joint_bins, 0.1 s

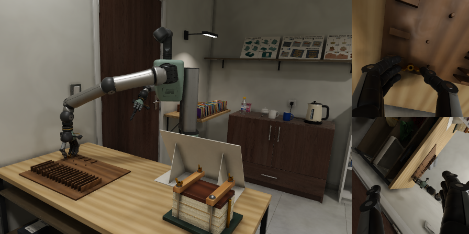R joints 113 128 -139 142 -47 13 2, 279 -222 201, 34 76 -56, -31 65 69, 126, tips 0 -76 145, 23 74 147, 0 74 147, -23 74 147. L joints 81 10 -122 38 -61 19 7, 669 214 35, 0 1 -100, 48 88 1, 39, tips 0 29 145, 23 -28 147, 0 -28 147, -23 -27 147. Torso joints 819. Base. Camera 270 1734 592, -16 -97 -21, -99 16 4

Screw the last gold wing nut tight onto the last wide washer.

128 128 128 128 128 128 128 255 128 128 128 128 128 128 128 128 128 128 128 128 128 128 128 128 128 128 128 61 128 127 128 128 130 128 128 130 128 128 130 128 128 128 128 128
